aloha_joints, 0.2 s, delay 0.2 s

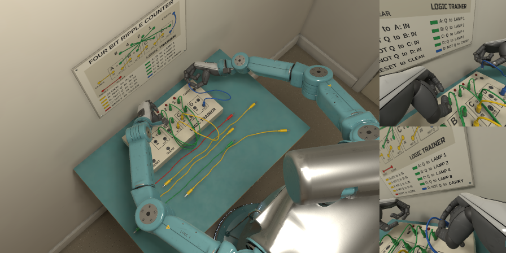R joints 65 31 -75 55 138 -26 -7, 651 -117 133, -1 86 -50, 100 1 0, 0, tips 17 38 106, 19 53 107, 7 45 63. L joints 72 18 -76 54 85 -37 23, 645 40 119, -12 -52 -85, -97 23 0, 4, tips 17 -33 106, 18 -60 108, 6 -44 74. Torso joints 339. Base. Camera 151 345 1387, 27 -26 -93, -69 -73 0
[1.258, 0.322, -1.322, 0.946, 1.489, -0.643, 0.396, 0.04, 0.017, -0.033, 0.106, 0.018, -0.060, 0.108, 0.006, -0.044, 0.074, 1.138, 0.544, -1.312, 0.955, 2.411, -0.451, -0.123, 0.00, 0.017, 0.038, 0.106, 0.019, 0.053, 0.107, 0.007, 0.045, 0.063, 0.339, 0.000, 0.000, 0.000]

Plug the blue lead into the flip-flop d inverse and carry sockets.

[1.225, 0.299, -1.204, 0.788, 1.670, -0.704, 0.093, 0.04, 0.018, -0.033, 0.106, 0.018, -0.060, 0.108, 0.006, -0.044, 0.073, 1.079, 0.491, -1.241, 0.863, 2.418, -0.484, -0.218, 0.00, 0.018, 0.044, 0.103, 0.020, 0.048, 0.104, 0.007, 0.045, 0.063, 0.339, 0.000, 0.000, 0.000]
